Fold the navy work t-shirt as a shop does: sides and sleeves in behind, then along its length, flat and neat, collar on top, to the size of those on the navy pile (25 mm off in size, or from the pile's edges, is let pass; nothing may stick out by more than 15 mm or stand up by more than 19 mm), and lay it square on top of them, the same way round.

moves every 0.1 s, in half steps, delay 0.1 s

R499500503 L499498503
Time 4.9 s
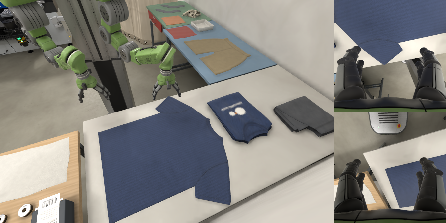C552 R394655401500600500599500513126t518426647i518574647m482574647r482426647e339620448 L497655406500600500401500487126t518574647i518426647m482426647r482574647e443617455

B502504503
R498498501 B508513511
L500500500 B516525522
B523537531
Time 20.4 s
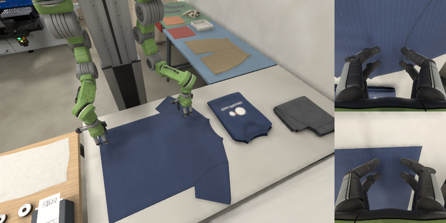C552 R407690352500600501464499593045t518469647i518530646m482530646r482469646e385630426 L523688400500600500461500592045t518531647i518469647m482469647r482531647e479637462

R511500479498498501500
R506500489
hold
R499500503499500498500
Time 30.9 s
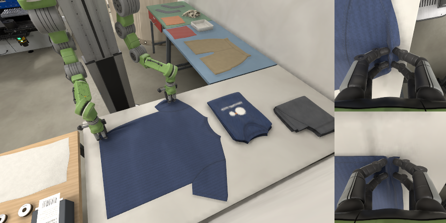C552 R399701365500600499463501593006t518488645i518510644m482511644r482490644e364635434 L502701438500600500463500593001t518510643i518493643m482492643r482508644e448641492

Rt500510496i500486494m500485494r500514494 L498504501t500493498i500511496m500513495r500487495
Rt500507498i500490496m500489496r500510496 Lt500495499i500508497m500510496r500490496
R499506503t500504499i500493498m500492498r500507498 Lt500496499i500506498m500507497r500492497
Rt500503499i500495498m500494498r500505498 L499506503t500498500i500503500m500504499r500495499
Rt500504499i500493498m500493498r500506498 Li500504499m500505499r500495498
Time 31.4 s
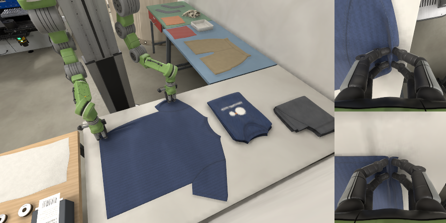C552 R399701365500600499463501593005t518489645i518510645m482511645r482490644e364634434 L502701438500600500463500593001t519510644i518493644m482492644r482508644e448641492

Rt500507497i500488495m500488495r500511496 Lt500494498i500509496m500511496r500489495
R499504503t500511495i500484492m500483492r500516493 Lt500491497i500513494m500515494r500485493
Rt500519490i500473484m500472484r500527485 Lt500484492i500523487m500524486r500475486
R498506501t500523487i500468479m500467479r500532480 Lt500480489i500528482m500530481r500470481
Rt500524487i500467479m500466478r500533479 L498508501t500477488i500531480m500532479r500467479
Ri500467479 Lt500477487i500532479m500533478r500467478
R499504503 L498506501
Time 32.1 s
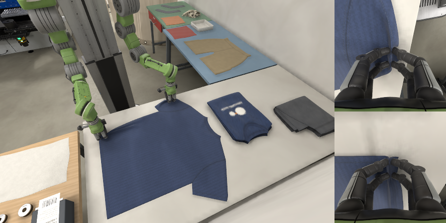C552 R399701365500600499463501593002t518490644i518509644m482509644r482492644e364634433 L502701438500600500463500593000t519509644i518493643m482492644r482508644e448641492

Rm500466478 Lr500466478
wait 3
Rr500533479 L498502501
R499502503 L500496500
R497498503 L500490500
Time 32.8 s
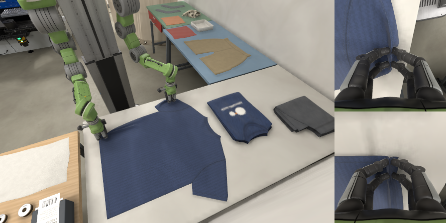C552 R399701365500600499463501593002t518490644i518508644m482509644r482492644e364634434 L502701438500600500463500593000t519509644i518493644m482492644r482508644e448641492

R496496501 L499484498
R496494501t500524486 L499478498
R498490501500502500500 L498476501
R499490503 L498478501
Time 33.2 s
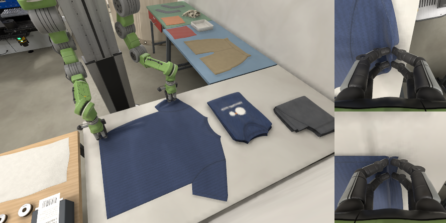C552 R399700365500600500464500593002t518490645i518508644m482509644r482492644e364634434 L502697437500600500463500593000t519509644i518493644m482492644r482508644e448640491

R499492503 L500482500
R499494503 L500484500
R498494501 L500486500
hold
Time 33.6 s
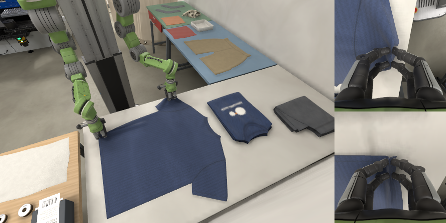C552 R399698365500600500464500593002t518490645i518508644m482509644r482492644e364634434 L503694437500600500463500593000t519509644i518493644m482492644r482508644e448639491

L498498501
hold
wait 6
B498500500
B488502500
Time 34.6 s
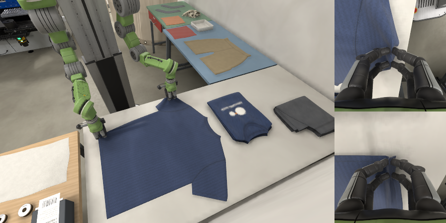C552 R399698365500600500464500593002t518490645i518508644m482509644r482492644e364634434 L503694437500600500463500593000t519509644i518493644m482492644r482508644e448639491

B473505500
R497496508500500500500 B458508500
B451510500
B451510500
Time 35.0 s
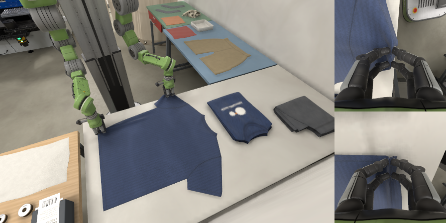C552 R394699376500600501464499593002t518490645i518508644m482509644r482492644e360634444 L498694448500600501463499593000t519509644i518493644m482492644r482508644e444639501

B459508500
B474505500
hold
hold
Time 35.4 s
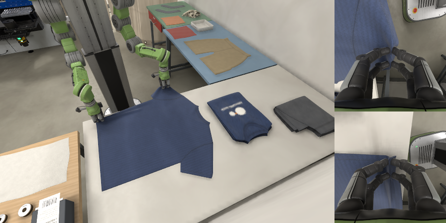C552 R388697393500600499464501593002t518490645i518508644m482509644r482492644e354634459 L492693465500600499463501593000t519509644i518493644m482492644r482508644e438639517

hold
hold
hold
hold
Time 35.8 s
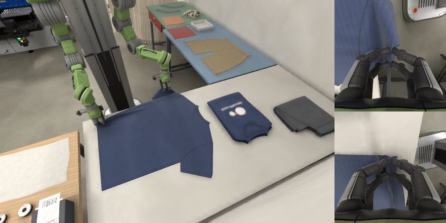C552 R389699390500600500464499593002t518490645i518508644m482509644r482492644e354634459 L493694461500600500463500593000t519509644i518493644m482492644r482508644e438639516

hold
hold
hold
L501500497
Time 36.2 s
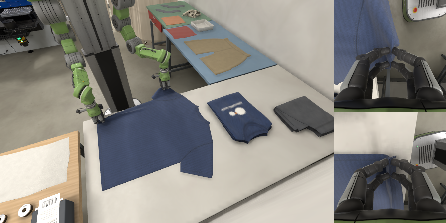C552 R389698391500600500464500593002t518490645i518508644m482509644r482492644e354634459 L493693462500600500463500593000t519509644i518493644m482492644r482508644e438639517

hold
hold
hold
hold
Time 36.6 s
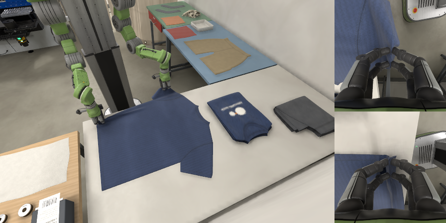C552 R389698391500600500464500593002t518490645i518508644m482509644r482492644e354634459 L493693462500600500463500593000t519509644i518493644m482492644r482508644e438639517

hold
hold
hold
hold
